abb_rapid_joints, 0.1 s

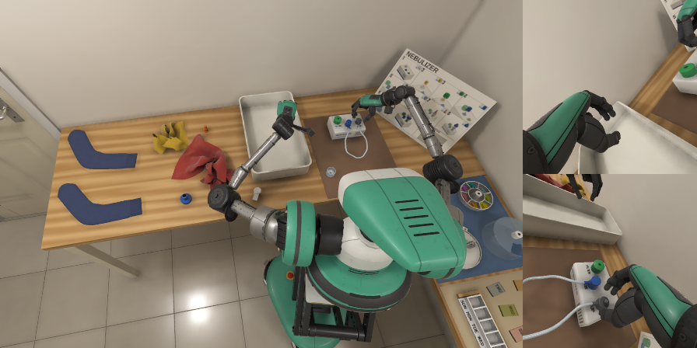R joints 89 21 -63 50 95 -73 -37, 664 -80 967, -6 7 -100, 48 88 3, 31, tips 15 23 124, 24 69 125, 4 68 125, -10 42 60, -22 41 54. L joints 50 56 -29 118 36 -66 33, 598 238 1021, 43 2 -90, -89 16 -42, 28, tips 16 -25 124, 23 -68 125, 7 -69 126, -10 -40 66, -21 -39 60. Torso joints 219. Base. Camera -221 299 1997, 47 3 -88, 9 -100 1
T_ROB_R: MoveAbsJ [89.3,21.5,-63.3,50.4,95.2,-72.9,-36.6], vmax, fine, tool0;
T_ROB_R: g_MoveTo 31.1;
T_ROB_R: Set_thumb [15.2,22.6,124.1];
T_ROB_R: Set_index [23.9,69.1,125.4];
T_ROB_R: Set_middle [4.4,68.3,125.1];
T_ROB_R: Set_ring [-9.8,41.6,59.7];
T_ROB_R: Set_little [-21.8,41.0,54.0];
T_ROB_L: MoveAbsJ [49.7,55.7,-29.1,118.0,35.9,-65.6,33.1], vmax, fine, tool0;
T_ROB_L: g_MoveTo 28.2;
T_ROB_L: Set_thumb [15.5,-25.2,124.1];
T_ROB_L: Set_index [23.5,-68.2,125.5];
T_ROB_L: Set_middle [6.6,-68.6,125.6];
T_ROB_L: Set_ring [-9.6,-40.1,65.7];
T_ROB_L: Set_little [-21.5,-39.2,59.7];
Set_torso [219.1];
Set_base [0.0,0.0,0.0];

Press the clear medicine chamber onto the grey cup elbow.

T_ROB_R: MoveAbsJ [85.5,30.7,-62.1,70.7,92.3,-66.5,-30.3], vmax, fine, tool0;
T_ROB_R: g_MoveTo 48.8;
T_ROB_R: Set_thumb [15.2,13.9,124.1];
T_ROB_R: Set_index [23.9,79.8,125.3];
T_ROB_R: Set_middle [5.9,79.5,125.0];
T_ROB_R: Set_ring [-9.8,40.3,64.7];
T_ROB_R: Set_little [-20.8,38.3,57.7];
T_ROB_L: MoveAbsJ [49.6,55.7,-29.1,118.1,35.8,-65.6,33.2], vmax, fine, tool0;
T_ROB_L: g_MoveTo 28.4;
T_ROB_L: Set_thumb [15.4,-25.1,124.1];
T_ROB_L: Set_index [23.5,-68.7,125.4];
T_ROB_L: Set_middle [6.6,-68.5,125.6];
T_ROB_L: Set_ring [-9.6,-40.0,65.6];
T_ROB_L: Set_little [-21.3,-39.2,59.8];
Set_base [-0.1,0.1,0.0];
